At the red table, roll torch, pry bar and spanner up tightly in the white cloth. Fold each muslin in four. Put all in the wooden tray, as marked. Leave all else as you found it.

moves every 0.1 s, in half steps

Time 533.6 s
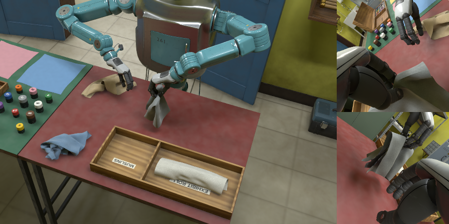C545 R470788579522594474558466426036t515522625i521572626m504572625e393752659 L507770547493600498599507490000t516459622i521444625m505444624e599703562

L488492479498476514500
L490494478498478514500
L491492479499478511500
L489492480499476511500
L486494480497476513500
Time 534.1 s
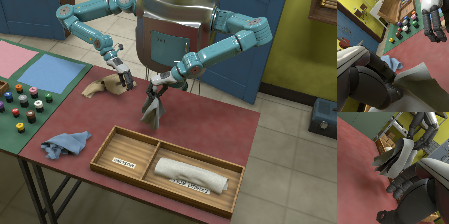C545 R470788579522594474558466426036t515522625i521572626m504572625e393752659 L503768541482598494598518511000t515459622i521444625m505444624e599698565

L486494480497476513500
L488492479499476511500
L489492480499478511500
L491492482499480511500e467468516
L493494485498482510500e482488507
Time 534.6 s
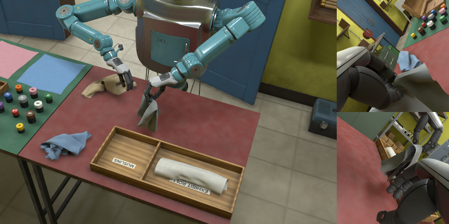C545 R470788579522594474558466426036t515522625i521572626m504572625e393752659 L500766536473596489591529531000t515459622i521444625m505444624e589686570

L493496485498484507500e488496502
L492498483498482507500e487498500
L488496482498478510500e486500498
L485498479496478511500e482502497
L484500474494478512500e476502496
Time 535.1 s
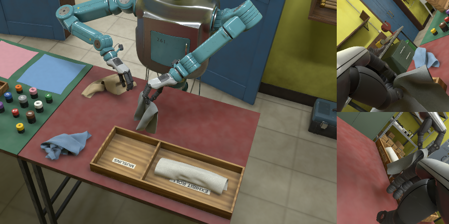C545 R470788579522594474558466426036t515522625i521572626m504572625e393752659 L497765531468593481581537545000t515459622i521444625m505444624e585685570

L482502471493476511500e471508493
L478504469490476510500e473514489
L478506466489478509500e475522484
L478506466489478509500e478528482
L478506466489476509500e472532481
